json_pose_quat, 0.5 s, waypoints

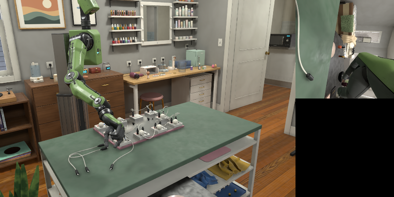R 459 -781 949, -6 -83 -55, 99 -10 5, 11, tips 16 28 124, 15 66 125, 6 43 74, -10 40 66. Base. Camera 769 -1617 1415, -17 94 -29, 98 17 -2
{"arm": {"position": [0.459, -0.781, 0.949], "rotation": [0.335, 0.660, 0.581, -0.338], "gripper": 0.011, "thumb": [0.016, 0.028, 0.124], "index": [0.015, 0.066, 0.125], "middle": [0.006, 0.043, 0.074], "ring": [-0.010, 0.040, 0.066]}, "base": [0.000, 0.000, 0.000]}

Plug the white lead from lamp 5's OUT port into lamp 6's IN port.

{"arm": {"position": [0.458, -0.780, 0.887], "rotation": [0.335, 0.661, 0.583, -0.334], "gripper": 0.012, "index": [0.016, 0.066, 0.125], "middle": [0.006, 0.043, 0.073]}}
